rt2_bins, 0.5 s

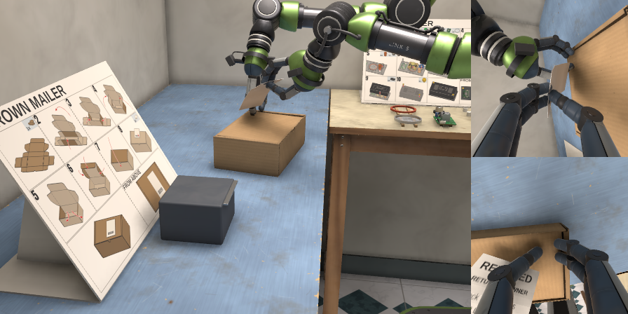R 642 -185 899, 2 -5 -100, -31 -95 4, 17, tips 0 -19 147, 12 15 147, -12 15 147. L 606 -82 986, 64 -67 -37, -26 27 -93, 0, tips 0 6 144, 12 -5 146, -12 -5 146. Base. Camera 627 1125 1252, 5 -93 -35, -100 -5 -1

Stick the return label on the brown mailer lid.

0 107 98 157 130 125 172 190 128 128 126 128 132 128 128 133 128 127 127 128 128 128 133 255 128 128 128 128 128 128 128 128 128 128 128 128
